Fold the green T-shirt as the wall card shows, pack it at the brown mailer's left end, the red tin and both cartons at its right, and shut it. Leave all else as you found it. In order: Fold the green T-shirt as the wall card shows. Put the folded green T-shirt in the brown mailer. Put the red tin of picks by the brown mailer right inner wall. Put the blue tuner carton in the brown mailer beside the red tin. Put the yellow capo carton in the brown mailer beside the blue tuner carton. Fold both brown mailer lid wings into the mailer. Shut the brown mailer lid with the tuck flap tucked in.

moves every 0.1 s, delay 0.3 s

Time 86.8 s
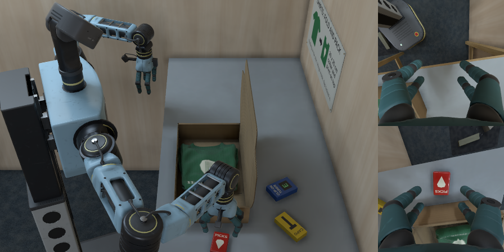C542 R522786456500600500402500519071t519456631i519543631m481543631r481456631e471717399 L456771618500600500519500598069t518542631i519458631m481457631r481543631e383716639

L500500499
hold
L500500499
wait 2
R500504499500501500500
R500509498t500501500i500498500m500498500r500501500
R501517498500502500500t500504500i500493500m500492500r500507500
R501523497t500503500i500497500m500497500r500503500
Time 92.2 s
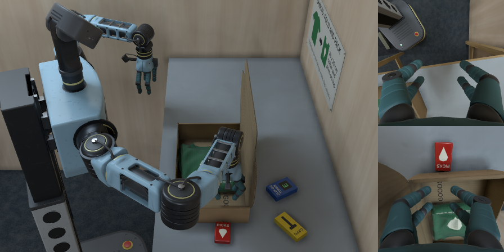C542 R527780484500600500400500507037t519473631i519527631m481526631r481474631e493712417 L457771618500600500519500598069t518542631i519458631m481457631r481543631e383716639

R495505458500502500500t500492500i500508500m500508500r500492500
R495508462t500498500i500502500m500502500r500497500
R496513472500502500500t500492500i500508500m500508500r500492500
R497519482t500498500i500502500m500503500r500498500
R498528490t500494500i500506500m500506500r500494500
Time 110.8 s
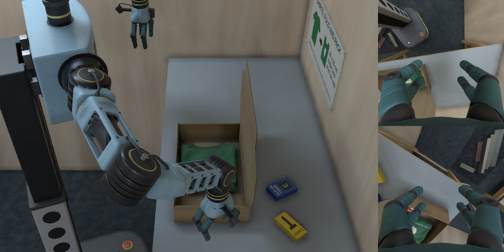C542 R516768441500600501415501447065t519459631i519540631m481540631r481460631e470669399 L457720617500600500519500598069t518542631i519458631m481457631r481543631e383664639

R497504493
hold
hold
hold
B502500499
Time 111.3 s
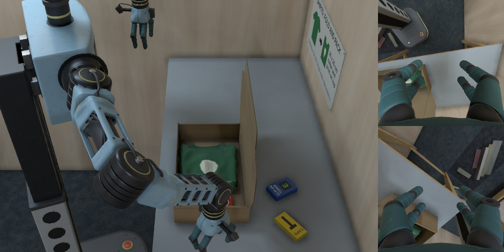C542 R514773433500600500421500439065t519459631i519541631m481540631r481460631e467668398 L457720617500600500519500598069t518542631i519458631m481457631r481543631e383664639

B510499498
B521499496
B532498494
B541497491
R504501501 B549496489
B554496488
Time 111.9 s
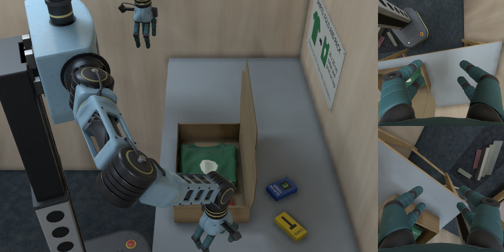C542 R517772433501600500420501439066t519459631i519541631m481540631r481460631e470668398 L461719618500600500520500598069t518542631i519458631m481457631r481543631e388664640

B557496488
B557495488
B556495488
B552496489
B546497490
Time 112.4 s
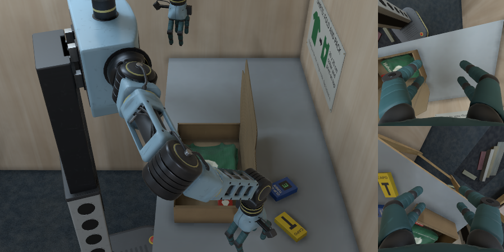C542 R541773436500600500418500443066t519459631i519541631m481540631r481460631e490668403 L493720623500600500523500597069t518542631i519458631m481457631r481543631e417664647

B537497492
B528498494
B517499496
hold
hold
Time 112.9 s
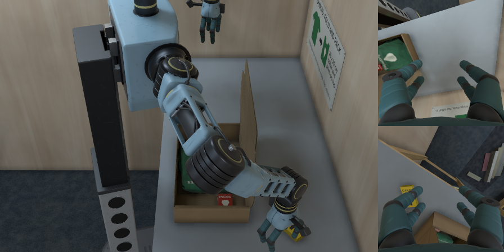C542 R563773437500600500416500446066t519459631i519541631m481540631r481460631e512668406 L522720626499600500527500596069t518542631i519458631m481457631r481543631e449664653

hold
hold
hold
R505501506
R508502511500499500500
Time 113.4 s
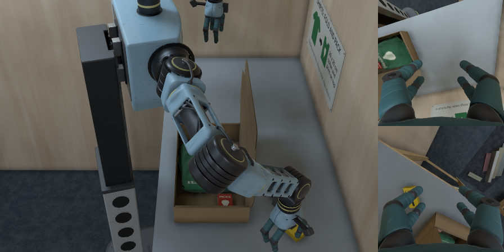C542 R563772437500600500416500446066t519459631i519541631m481540631r481460631e513668406 L522719626500600500527500596069t518542631i519458631m481457631r481543631e451664654

R511503519
R513504524500498500500
R516507529500498500500
R518509533500497500500t500501500
R518512534500497500500
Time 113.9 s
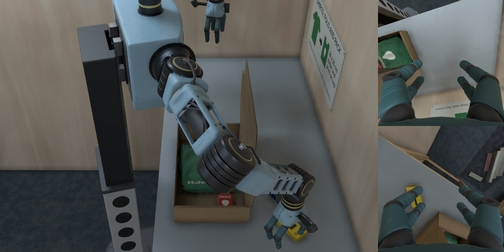C542 R566774441500600500416500445066t519459631i519541631m481540631r481460631e517669407 L523720626500600500527500596069t518542631i519458631m481457631r481543631e452664654

R517514534500497499500
R514516533500497499500
R512517532i500499500
R510518531500498500500
R509519530501498500500
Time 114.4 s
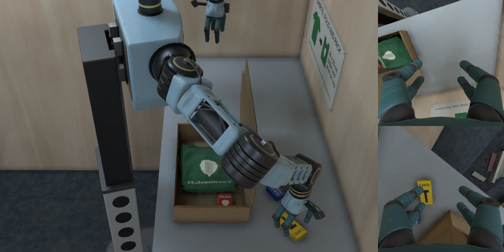C542 R574778454500600500418499442065t519460631i519541631m481540631r481460631e529674414 L523720626500600500527500596069t518542631i519458631m481457631r481543631e452664654

R507521528501498500500
R506521525501498499500
R504519520
R502516515500499499500e512509518
R500510509
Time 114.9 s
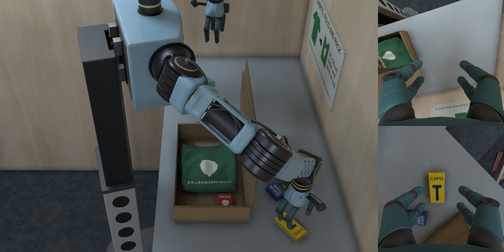C542 R579788468499600500421499439064t519460631i519540631m481540631r481460631e541681426 L523720626500600500527500596069t518542631i519458631m481457631r481543631e452664654

hold
hold
hold
R499499502500497500500
R499498505500494500500t500499500i500501500
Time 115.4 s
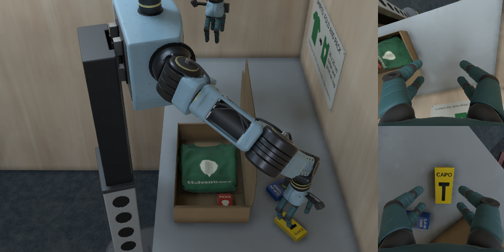C542 R580792472500600500421500439064t519460631i519540631m481540631r481460631e544684430 L523720626500600500527500596069t518542631i519458631m481457631r481543631e452664654

R499497509500491500500
R498496511500488500500m500501500r500499500
R498496513500485500500
R497495515500483500500t500499500i500501500r500498500
R497496516500482500500m500501500r500499500
R497496516500482500500t500498500i500502500m500502500r500498500
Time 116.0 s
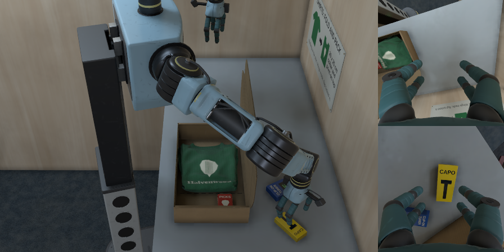C542 R580791475500600500427500432065t519459631i519541631m481540631r481460631e545684431 L523720626500600500527500596069t518542631i519458631m481457631r481543631e452664654

R498497516500482500500t500499500r500499500
R498497516500482500500t500499500r500498500
R498498517500482500500r500499500
R498498516500482500500t500499500i500502500m500501500r500499500
R498498516501482500500r500499500
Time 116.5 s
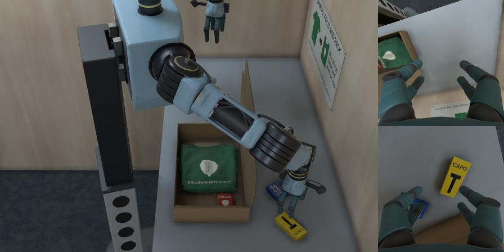C542 R579790481500600500446500416068t519458631i519542631m481542631r481458631e547684434 L523720626500600500527500596069t518542631i519458631m481457631r481543631e452664654

R498499516501482500500t500498500m500502500
R498499517501482500500r500499500
R498499517500482500500r500499500
R498499516500482499500
R498500516500482499500i500501500r500499500
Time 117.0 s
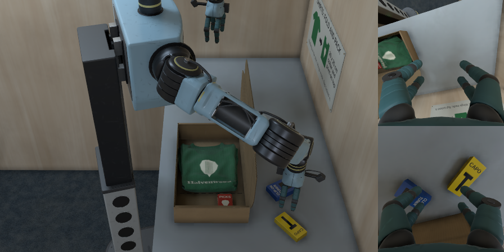C542 R579789488500600500470500404071t519457631i519544631m481543631r481457631e549684438 L523720626500600500527500596069t518542631i519458631m481457631r481543631e452664654

R498501516500482500500r500499500
R498501517500482500500t500499500m500501500e507500516
R498502516500482500500r500499500
R498502516500482500500i500501500r500499500
R498503516500482500500
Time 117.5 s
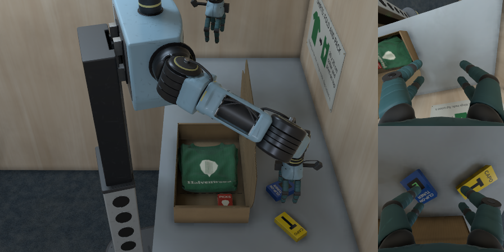C542 R578789496500600500497500400072t519456631i519544631m481544631r481456631e552685443 L523720626500600500527500596069t518542631i519458631m481457631r481543631e452664654

R499503516501482500500m500501500r500499500
R499503517501482500500i500501500r500499500
R499503517501482500500
R499504516500483500500
R498504514500485500500t500499500i500501500m500501500r500499500
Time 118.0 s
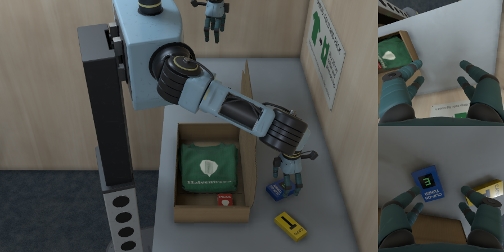C542 R578790503500600499523499403074t519455631i519545631m481545631r481455631e554686450 L523720626500600500527500596069t518542631i519458631m481457631r481543631e452664654

R498504511500488500500
R498502508500490500500
R499501505
hold
hold
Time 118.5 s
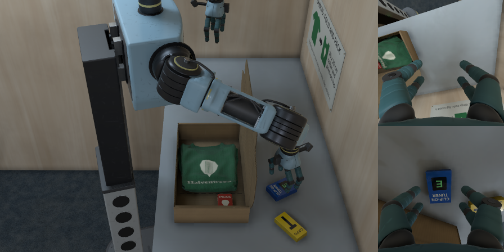C542 R578792510500600500546500411075t519454631i519546631m481546631r481455631e555688456 L523720626500600500527500596069t518542631i519458631m481457631r481543631e452664654

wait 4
R499500498
hold
hold
hold
R499502499
R499505499
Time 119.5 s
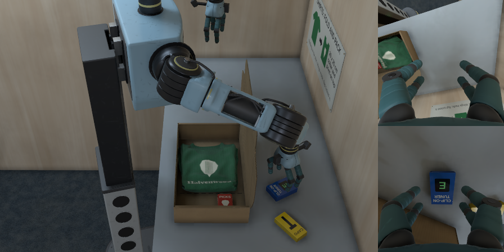C542 R578793511500600500550500413075t519454631i519546631m481546631r481454631e555688457 L523720626500600500527500596069t518542631i519458631m481457631r481543631e452664654

R499509499
R499512499501501499500m500499500
R500515499
R499516499
R500516500500501500500
R499516500500502500500t500501500i500499500r500501500
